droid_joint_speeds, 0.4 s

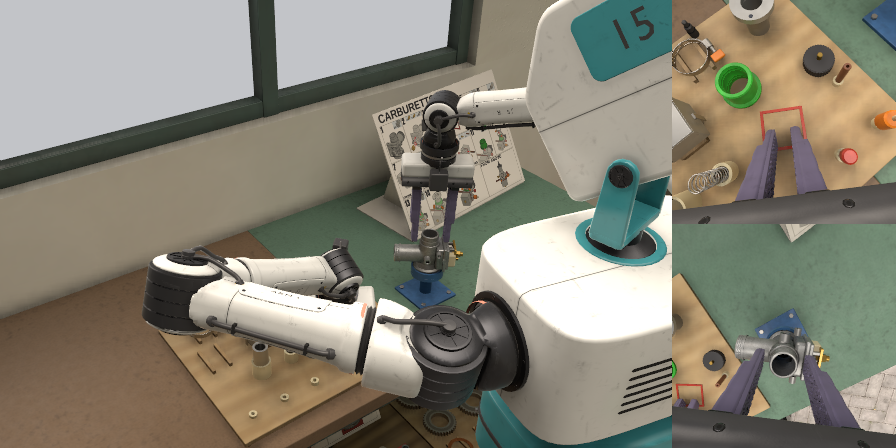R joints 112 3 -120 63 -57 76 -107, 545 -24 147, 1 0 -100, -39 -92 0, 50. L joints 101 57 -124 125 -124 53 65, 457 214 27, 41 -12 -91, -28 -96 0, 18. Torso joints 386. Base. Camera -437 557 914, 78 -30 -55, -36 -93 1

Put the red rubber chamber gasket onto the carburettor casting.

[-0.02, 0.00, -0.01, 0.00, -0.01, -0.02, 0.00, 0.92, -0.02, -0.02, 0.00, -0.02, -0.01, -0.01, 0.00, 0.86, 0.000, 0.000, 0.000, 0.000]
